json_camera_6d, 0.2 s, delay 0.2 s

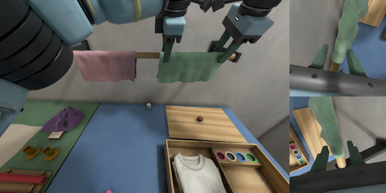R 265 -149 342, 2 50 87, 5 -87 50, 43. L 76 -156 352, 2 50 87, -4 87 -50, 44. Base. Head 0 38. Camera 480, 0 -79 -61
{"right": {"position": [0.265, -0.149, 0.342], "rotation": [-0.998, -0.039, 0.041, 0.054, -0.865, 0.498], "gripper": 0.043}, "left": {"position": [0.076, -0.156, 0.352], "rotation": [0.999, 0.024, -0.037, -0.039, 0.867, -0.498], "gripper": 0.044}, "base": [0.000, 0.000, 0.000], "head": [0.001, 0.661]}

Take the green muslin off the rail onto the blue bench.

{"right": {"position": [0.265, -0.149, 0.341], "rotation": [-0.998, -0.038, 0.041, 0.053, -0.866, 0.497], "gripper": 0.040}, "left": {"position": [0.076, -0.155, 0.353], "rotation": [0.999, 0.024, -0.037, -0.039, 0.867, -0.496], "gripper": 0.041}, "base": [0.000, 0.000, 0.000], "head": [0.001, 0.663]}
